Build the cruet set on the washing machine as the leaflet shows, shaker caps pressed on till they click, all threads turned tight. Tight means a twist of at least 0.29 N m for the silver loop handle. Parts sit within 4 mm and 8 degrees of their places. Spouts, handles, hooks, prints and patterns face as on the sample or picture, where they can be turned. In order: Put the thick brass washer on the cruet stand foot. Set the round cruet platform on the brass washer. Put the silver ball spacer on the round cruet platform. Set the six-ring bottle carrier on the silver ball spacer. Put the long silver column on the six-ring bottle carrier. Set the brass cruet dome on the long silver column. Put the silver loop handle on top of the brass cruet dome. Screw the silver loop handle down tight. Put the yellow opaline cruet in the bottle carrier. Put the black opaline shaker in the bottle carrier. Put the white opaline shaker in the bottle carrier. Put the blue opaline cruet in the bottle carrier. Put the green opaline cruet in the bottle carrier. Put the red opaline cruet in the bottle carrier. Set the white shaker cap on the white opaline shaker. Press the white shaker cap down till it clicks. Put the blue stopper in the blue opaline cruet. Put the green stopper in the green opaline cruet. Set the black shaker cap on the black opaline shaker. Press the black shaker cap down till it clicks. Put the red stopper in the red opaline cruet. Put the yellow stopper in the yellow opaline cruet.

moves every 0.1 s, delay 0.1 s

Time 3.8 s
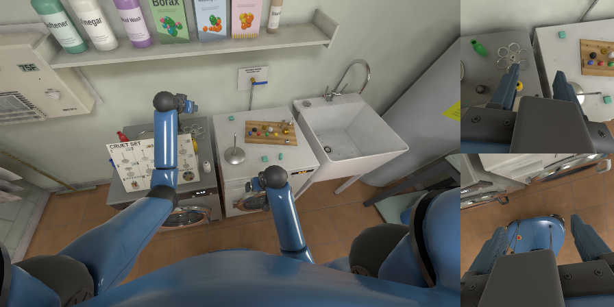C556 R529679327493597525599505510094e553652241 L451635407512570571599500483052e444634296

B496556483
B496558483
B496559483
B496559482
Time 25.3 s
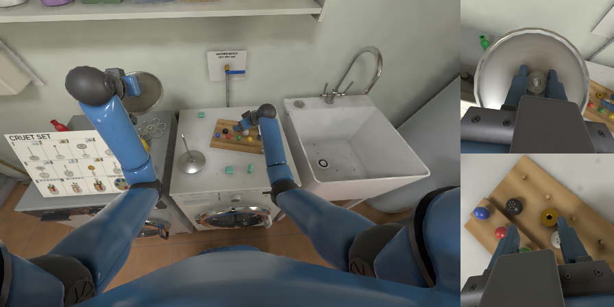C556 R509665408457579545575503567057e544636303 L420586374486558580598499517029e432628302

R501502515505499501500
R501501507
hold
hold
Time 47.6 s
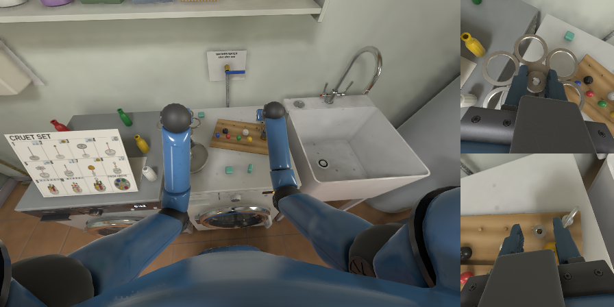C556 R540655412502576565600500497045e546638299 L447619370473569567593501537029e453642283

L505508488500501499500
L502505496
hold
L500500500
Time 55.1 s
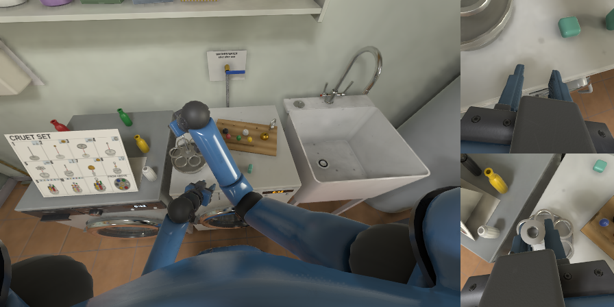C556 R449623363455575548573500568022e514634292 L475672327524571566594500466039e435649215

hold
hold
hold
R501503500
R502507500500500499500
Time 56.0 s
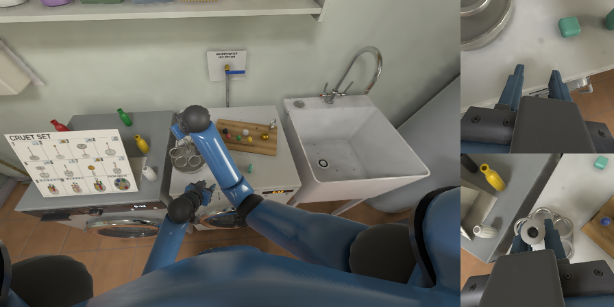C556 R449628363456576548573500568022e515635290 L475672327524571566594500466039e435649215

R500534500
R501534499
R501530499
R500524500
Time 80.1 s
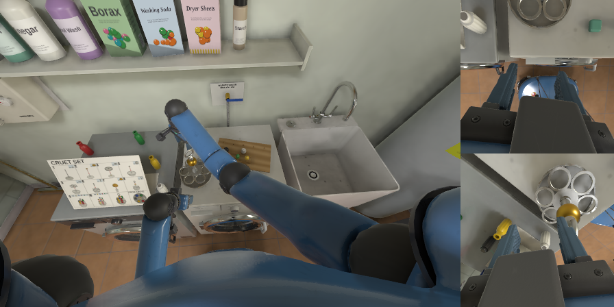C556 R445660373490599511581515444056e502614306 L450674313504590543600500491057e442649213

R508501477502477497500
R500500471502477497500 L500499499
R493500467502477497500
R488501467502477497500
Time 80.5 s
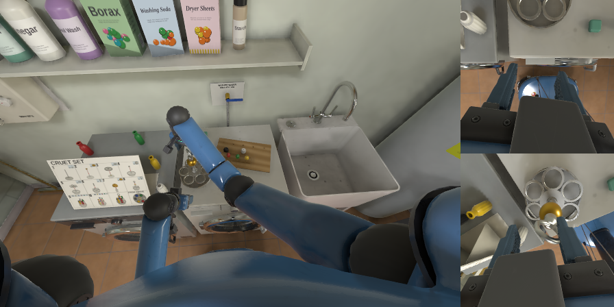C556 R447660363489599512596513476056e506623300 L450673313504590543600500491057e441649213

R484501476502477497500
R481500489502478497500
R484500501502478497500
R488500510503477498500
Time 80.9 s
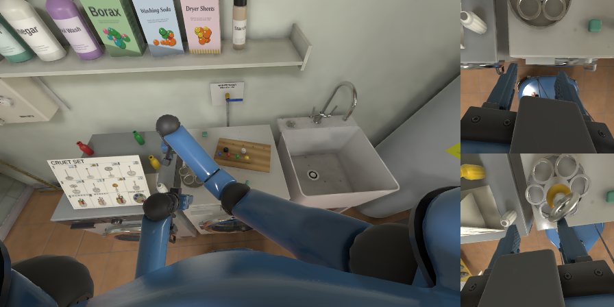C556 R440661355490599512599509512056e503625295 L450673313504590543600500491057e441649214

R492501519503477498500
R496501524502477497500
R506501518502477497500
R516501508503477498500
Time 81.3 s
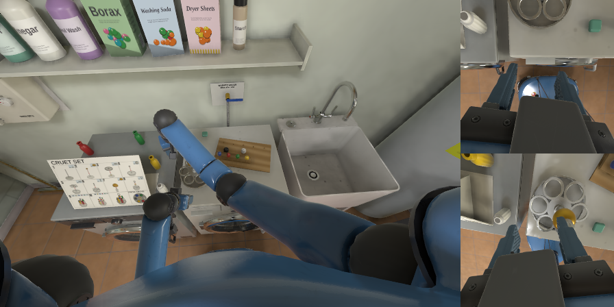C556 R438661362490599511589504546056e500618300 L450673313504590543600500491057e442649214

R522501498503477498500
R523501489503477497500
R526501479502477497500
R527501472502477497500
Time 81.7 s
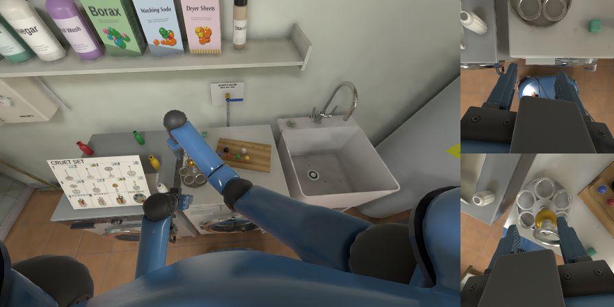C556 R447662360489599512567498574056e505624298 L450673313504590543600500491057e442649213

R517501472502477497500
R504501476502477497500
R495502485502477497500
R489502493502477497500
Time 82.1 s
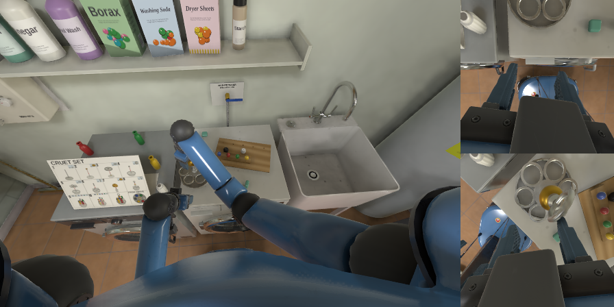C556 R452662350489599512537493592056e511633290 L450673313504590543600500491057e441649213

R480501501502477497500
R475501508503477497500
R483500514503477497500
R497500518503477497500
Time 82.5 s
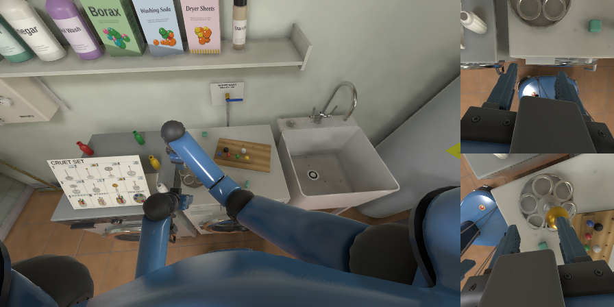C556 R444663351490599512502488599056e507630291 L450673313504590543600500491057e442649214

R509500518503477498500
R517501515502477498500
R530501513502477497500
R538501511503477497500
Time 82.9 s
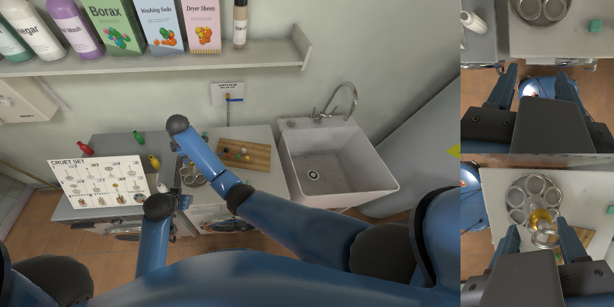C556 R449663358489599511467486593056e508627295 L450673313504590543600500491057e442649213

R534501503503477498500
R524501493502477497500
R513500489502477496500
R503500487503477497500
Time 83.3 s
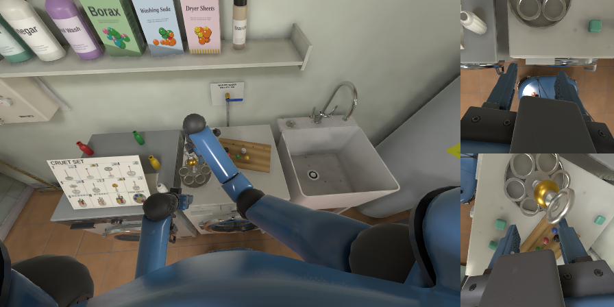C556 R462664358489599511436484575056e515633293 L450673313504590543600500491057e441649213

R491500483503477497500
R482499480502477497500
R480499490502477497500
R483499505502477497500
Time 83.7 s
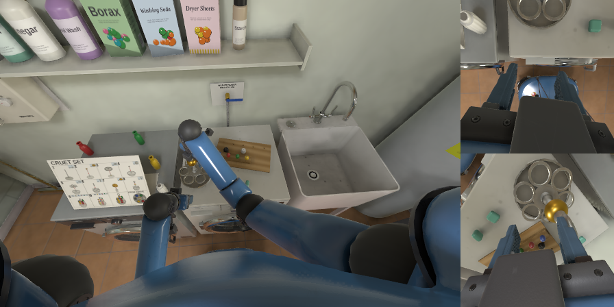C556 R458663351490599512413485548056e515635290 L450673313504590543600500491057e441649213

R488499515502477498500
R493499521503476498500
R499499532503476498500
R505498540503477497500
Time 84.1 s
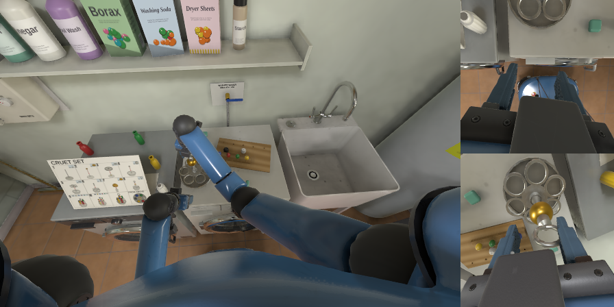C556 R453663359489599511402488513056e511630294 L450673313504590543600500491057e442649214

R512498533503478497500
R516499518503478498500
R516499506502478498500
R515499497502480497500
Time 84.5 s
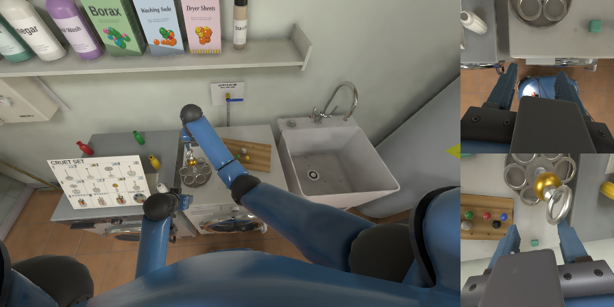C556 R459663370489599511403492479056e511625301 L450674313504590543600500491057e442649213

R513499481502488498500
R512500467
R503501470500499500500
R493500481
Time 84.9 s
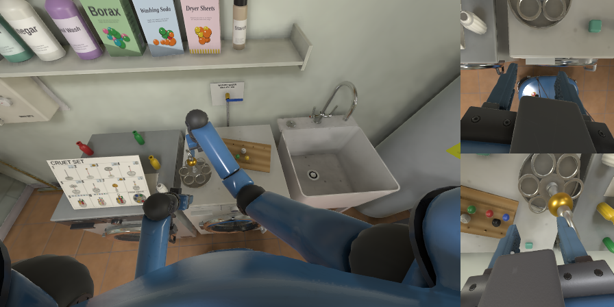C556 R464663361490599512407494464056e515631296 L450673313504590543600500491057e442649213

R485500491
R480501497
R480500508
R483500519
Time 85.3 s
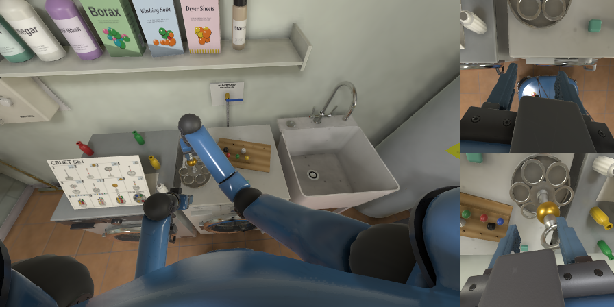C556 R457663359490599512407495464056e513632294 L450673313504590543600500491057e441649213

R488499526
R494499527
R500500518
R504500508
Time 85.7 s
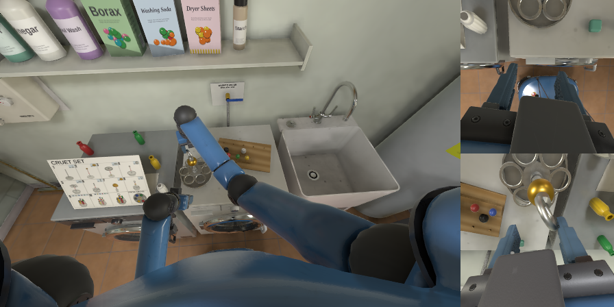C556 R453663369490599511407494464056e509623301 L450673313504590543600500491057e442649213

R501501499499500499500
R495503492498500498500
R493507485496500496500
R494511481493500493500
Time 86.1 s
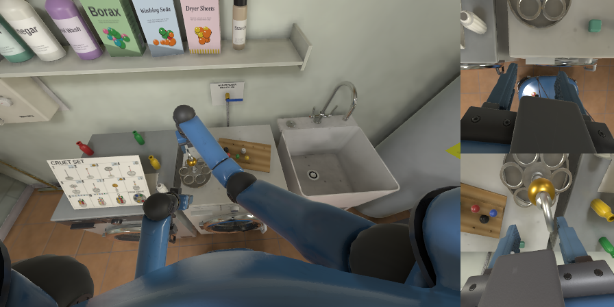C556 R452664368492599509407495464056e507622303 L450673313504590543600500491057e441649213

R497510484493500494500
R498507489495500496500
R500503494
hold
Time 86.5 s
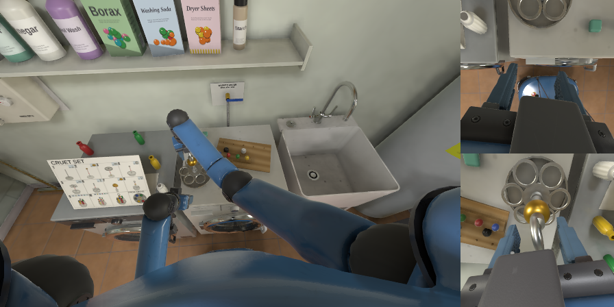C556 R451668361500600500407500464056e504619302 L450673313504590543600500491057e442649213

hold
hold
R500500499
R500501499499500499460
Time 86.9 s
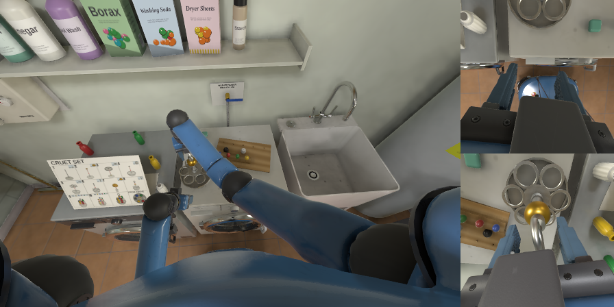C556 R451668361500600500407500464056e504620302 L450673313504590543600500491057e441649213

R500501499499500499460
R500500500500500500460
hold
R501499500500500500460
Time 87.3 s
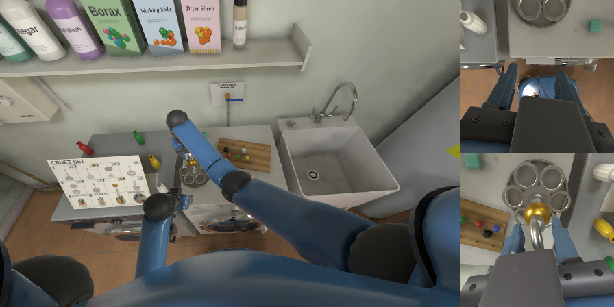C556 R451668361500600500407500464035e504619302 L450673313504590543600500491057e442649213

R501499500500500500472
hold
hold
hold
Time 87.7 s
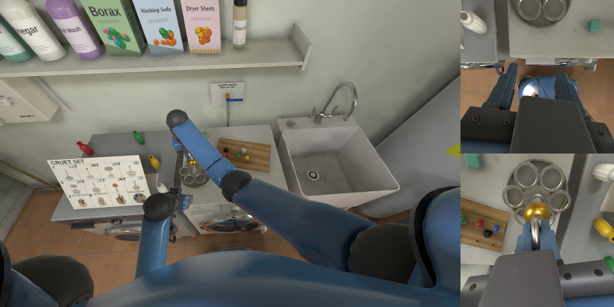C556 R451668361500600500407500464013e504619302 L450673313504590543600500491057e442649213

hold
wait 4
R500501500500504500500
R500503500500523500500
R500505500500542500500
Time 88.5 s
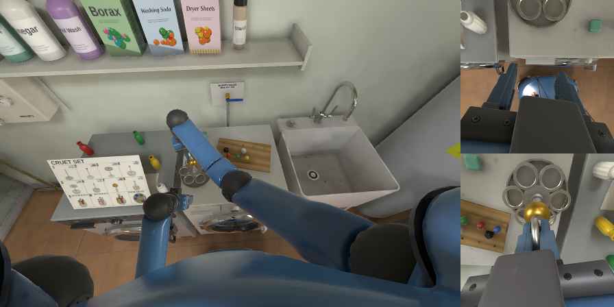C556 R451668361500600500404500471012e504619303 L450673313504590543600500491057e442649214

R501507500500551500500
R501509500500550500500
R501510500500532500500
hold
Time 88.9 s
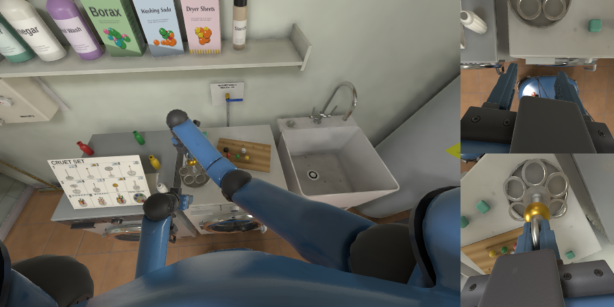C555 R451668362500600500408500539012e504619303 L450673313504590543600500491057e441649214

R501510500500502500500
hold
R501510500500503500500
R501510500500519500500
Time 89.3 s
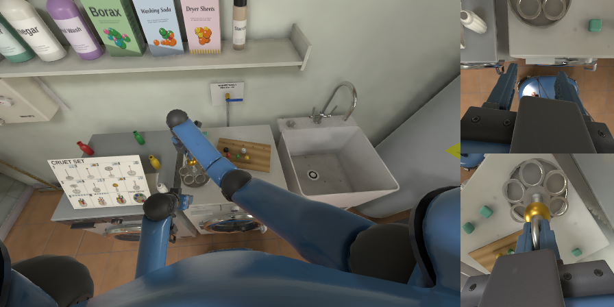C555 R450668362500600500410500544012e503619303 L450673313504590543600500491057e441649214

R501510500500537500500
R501510500500545500500
R501510500500546500500
R501510500500546500500
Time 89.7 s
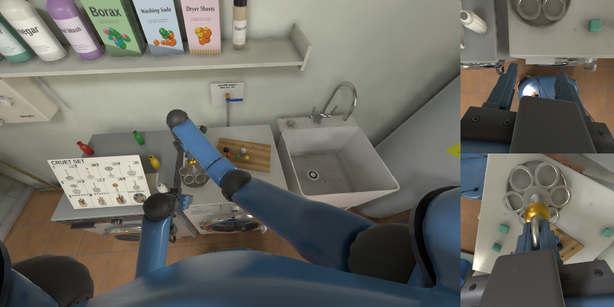C555 R450668362500600500445500584012e504619303 L450673313504590543600500491057e441649214

R501510500500543500500
R501510500500527500500
R501510500500510500500
hold
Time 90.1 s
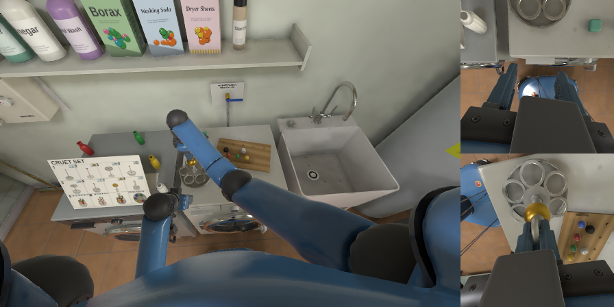C555 R450668362500600500492500600012e504619303 L450673313504590543600500491057e441649214

hold
R501510499500519500500
R501510499500539500500
R501510499500546500500
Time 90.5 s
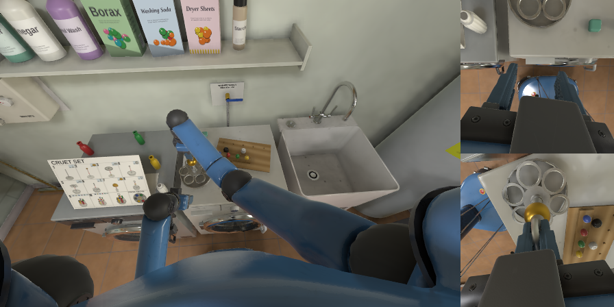C555 R450668362500600500512500599012e504619303 L450673313504590543600500491057e441649214

R501510499500546500500
R501510499500546500500
R501510499500543500500
R501510499500527500500
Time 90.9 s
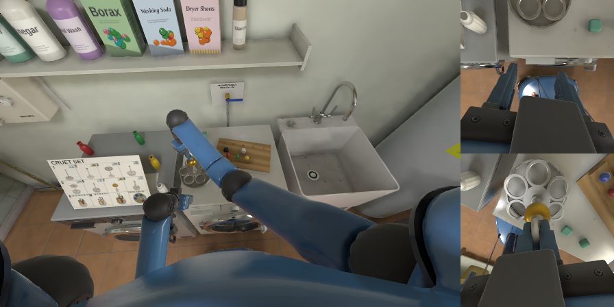C555 R450668362500600500573500569012e504619303 L450673313504590543600500491057e441649214

hold
hold
hold
R501510499500520500500
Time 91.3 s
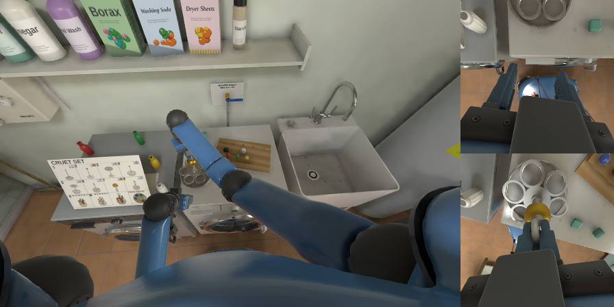C555 R450668362500600500582500557012e504619303 L450673313504590543600500491057e441649214

R501510499500539500500
R501510499500545500500
R501510499500546500500
R501510499500547500500
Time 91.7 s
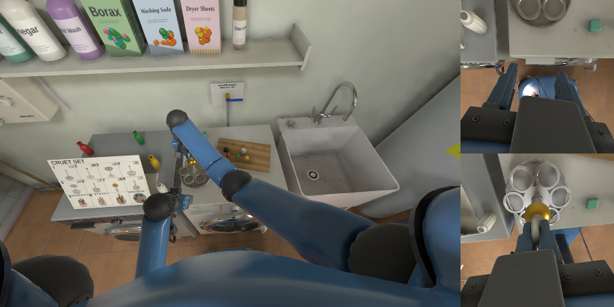C555 R451668362500600500600500506012e503619303 L450673313504590543600500491057e441649214

R501510499500543500500
R501510499500527500500
hold
R500510499500503500500
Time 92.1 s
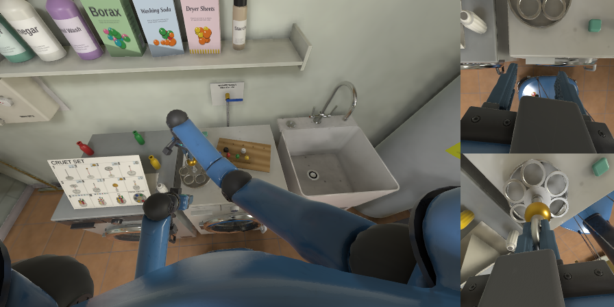C555 R451668362500600500591500458012e503619303 L450673313504590543600500491057e441649214

hold
hold
R501510499500519500500
R501510499500538500500
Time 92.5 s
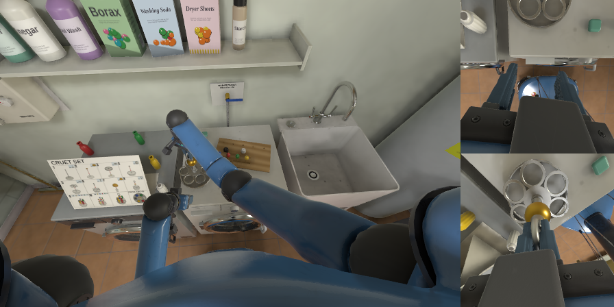C555 R450668362500600500589500454012e503619303 L450673313504590543600500491057e441649214

R501510499500544500500
R500510499500545500500
R500510499500545500500
R500510499500542500500
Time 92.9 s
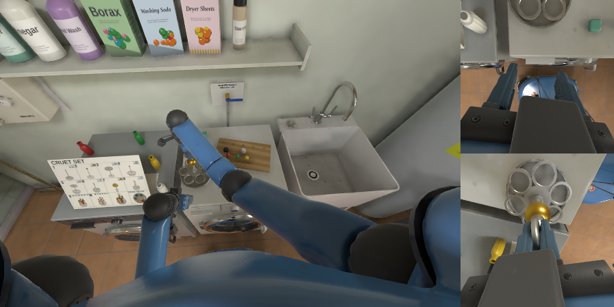C555 R451668362500600500544500410012e503619303 L450673313504590543600500491057e441649214

R500510499500527500500
R500510499500511500500
hold
hold
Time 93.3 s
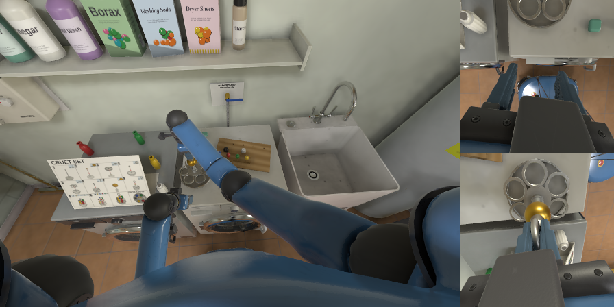C555 R451668362500600500515500401012e503619303 L450673313504590543600500491057e441649214

R500505500500502500500
R500502500500500500518
R500501500
R500500500
hold
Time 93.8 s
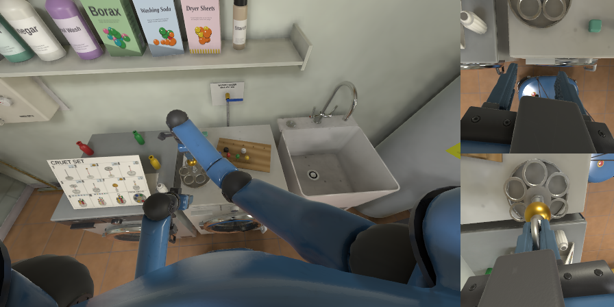C556 R451668361500600500516500401012e504619302 L450673313504590543600500491057e442649214

hold
hold
hold
hold
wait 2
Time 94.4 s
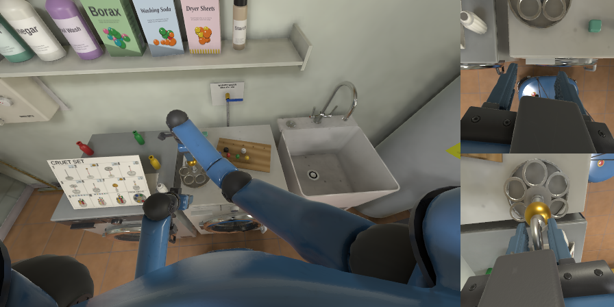C556 R451668361500600500515500401030e504619302 L450673313504590543600500491057e442649213

R500492499 L498502507499498500491
R500484500 L494504516498496499500
R501475501 L489505529497493499500
R504470504500501500500 L484504540497491500500
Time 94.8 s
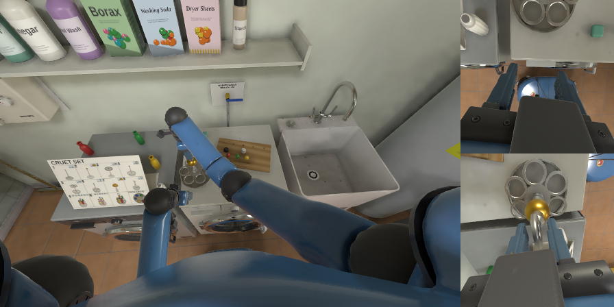C556 R451664361500600500515500401030e504619303 L448675318503591541600499495057e442650218

R514474513500504500500 L478501548496489500500
R526483522500506500500 L473497552495488499500
R536494528500508499500 L470492552495487499500
R540501530500510499500 L468487550495487499500
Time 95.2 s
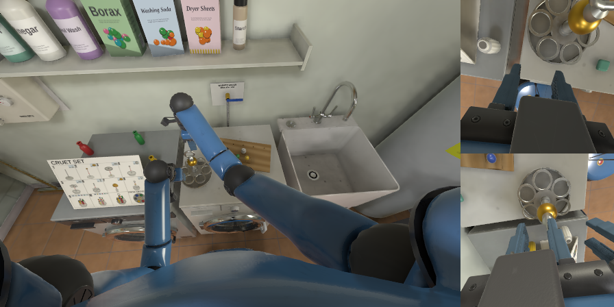C556 R459654368500600501509501400030e506617306 L437674339498594535599498513048e444653243

R537505525499509500500 L465482546496488500500
R530505518500507500500 L463480543496488500500
R521504511500504500500 L460485541496488499500
R513503507500503500500 L456493539496487499500
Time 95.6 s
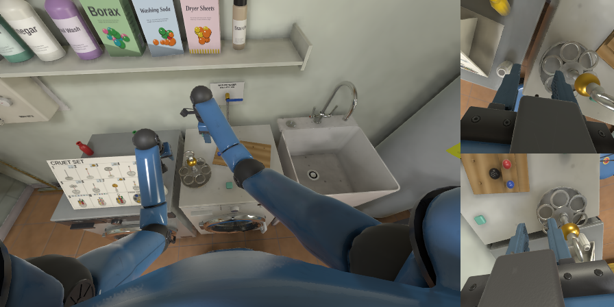C556 R474656378501600500496500400030e513617311 L421667359493596527595498531048e439648270

R506502503 L455506536496488499500
L456519532496489499500
L460531524497490499500
L466537517498491499500
